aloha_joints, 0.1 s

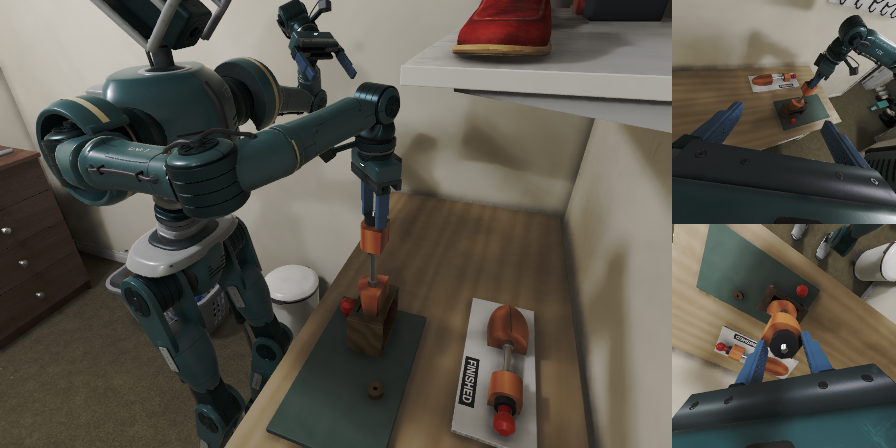R joints 95 11 -85 82 -86 96 -155, 472 9 314, 0 0 -100, -72 69 0, 47. L joints 2 71 73 144 -61 96 32, 257 285 509, 72 -41 -56, -44 -89 10, 110. Torso joints 481. Base. Camera 698 -606 686, -38 77 -51, 90 43 -3
[0.028, 1.246, 1.274, 2.508, -1.066, 1.673, 0.565, 1.00, 1.661, 0.188, -1.484, 1.424, -1.501, 1.680, -2.707, 0.43, 0.481, 0.000, 0.000, 0.000]

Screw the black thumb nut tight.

[0.028, 1.247, 1.274, 2.507, -1.066, 1.673, 0.565, 1.00, 1.676, 0.184, -1.507, 1.419, -1.485, 1.663, -2.473, 0.29, 0.481, 0.000, 0.000, 0.000]
